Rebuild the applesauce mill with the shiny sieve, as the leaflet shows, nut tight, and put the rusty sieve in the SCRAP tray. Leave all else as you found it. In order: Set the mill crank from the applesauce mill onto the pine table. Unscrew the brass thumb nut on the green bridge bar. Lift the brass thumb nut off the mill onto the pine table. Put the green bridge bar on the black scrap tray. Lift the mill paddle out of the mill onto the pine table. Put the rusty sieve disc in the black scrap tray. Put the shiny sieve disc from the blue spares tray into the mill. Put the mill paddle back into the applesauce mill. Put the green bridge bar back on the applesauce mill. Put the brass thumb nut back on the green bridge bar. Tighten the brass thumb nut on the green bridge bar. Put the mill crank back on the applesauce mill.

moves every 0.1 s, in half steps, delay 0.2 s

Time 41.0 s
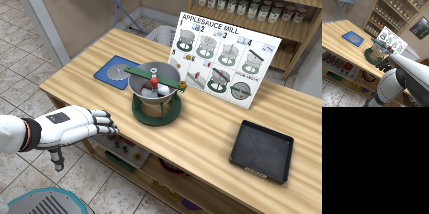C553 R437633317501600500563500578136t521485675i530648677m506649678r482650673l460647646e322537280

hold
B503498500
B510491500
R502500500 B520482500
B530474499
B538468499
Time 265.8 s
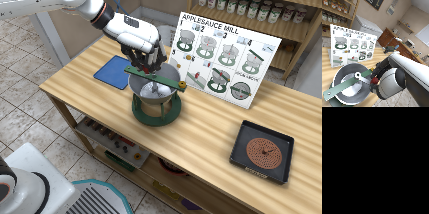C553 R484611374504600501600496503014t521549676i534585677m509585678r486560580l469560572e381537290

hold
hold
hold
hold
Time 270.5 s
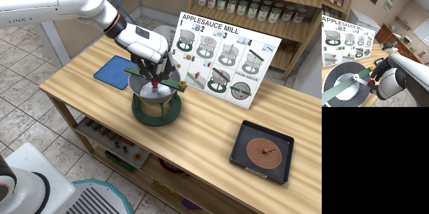C553 R488617372503600498600497498020t521546676i533588678m509588678r485561579l468560572e384537294

R439440450t500482500i500518500m500517499r500497510l501497507
R428444442t500482500i500518500m500517500r500500506l500500505
R430452442t500482500i500517500m500517500r500500505l500501504
R444468455t500482500i500517500m500517500r500500503l501500502
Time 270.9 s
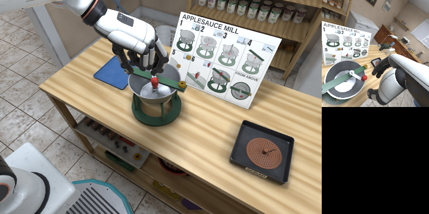C553 R478604364503600498600497498056t521528676i534606678m509606677r486558588l469557579e376537285

R461478468t500482500i500517500m500517500r500500503l501500502
R480490483t500487500m500512500r500500502
R495498495i500506500r500499502l500499502
hold
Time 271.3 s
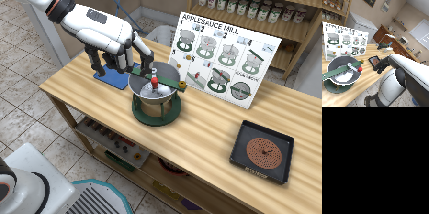C553 R467597355504600499600496498102t521505676i534629678m509628678r486558592l469557582e366540272

Rl501499501
R500500498l501499501
hold
hold
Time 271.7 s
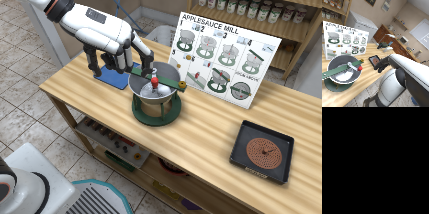C553 R466597355503600498600497498110t521501676i534632678m509632678r486557594l469556584e366540272

hold
hold
hold
hold
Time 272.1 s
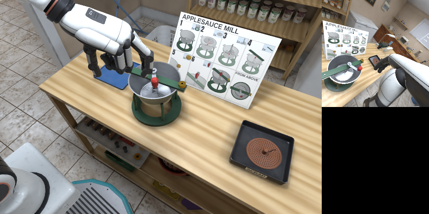C553 R466597355502600498600498498110t521501676i534632678m509632678r486557594l470555585e366540272

hold
hold
hold
hold
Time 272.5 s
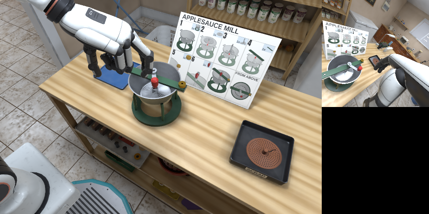C553 R466597355502600498600498498110t521501676i534632678m509632678r486557594l470555585e366540272

done
